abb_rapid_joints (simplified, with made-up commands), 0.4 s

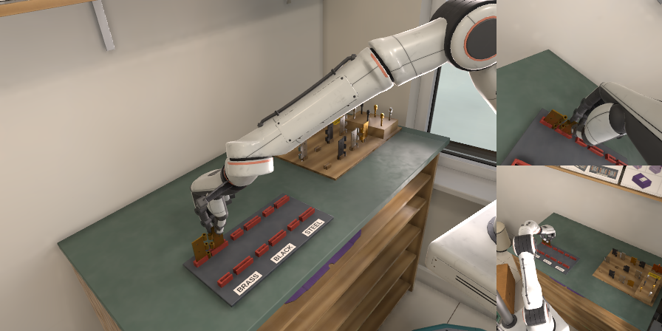R joints -58 33 90 -63 46 71, 516 551 90, 7 0 -100, 98 18 7, 0, tips 21 57 176, 34 75 178, 9 76 177, -15 61 79, -31 60 72. Torso joints 526. Base. Camera -154 782 671, 76 -39 -51, -51 -85 -11
MoveAbsJ [-58.4,33.0,89.6,-62.7,46.2,71.0], v10, fine, tool0;
g_MoveTo 0.0;
Set_thumb [20.8,56.8,176.4];
Set_index [33.8,74.6,177.8];
Set_middle [8.5,76.4,177.5];
Set_ring [-14.7,60.7,79.4];
Set_little [-31.2,59.7,72.4];
Set_torso [525.9];
Set_base [0.0,0.0,0.0];

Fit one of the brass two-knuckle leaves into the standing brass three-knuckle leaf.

MoveAbsJ [-58.4,33.7,89.8,-63.3,45.5,72.2], v20, fine, tool0;
Set_thumb [23.2,76.7,169.4];
Set_index [31.1,63.8,173.3];
Set_middle [8.0,68.6,173.8];
Set_ring [-14.2,60.4,79.4];
Set_little [-30.3,59.2,72.8];
Set_base [-0.2,0.2,0.0];
